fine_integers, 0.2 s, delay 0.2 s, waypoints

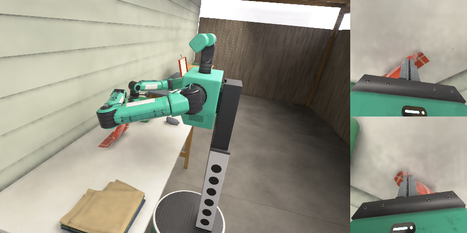R 566 -157 204, 1 0 -100, -70 71 -1, 2. L 566 64 203, 0 0 -100, 72 70 0, 2. Base. Camera -64 1203 845, 20 -89 -40, -96 -26 10
56573,-15702,20394,-11871,29016,-90,206,56626,6414,20255,12197,28945,-26,233,0,0,0

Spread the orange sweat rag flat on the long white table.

50795,-15739,14959,-12296,28936,-135,461,50832,6481,14946,11799,29206,-41,520,-6,-63,-1
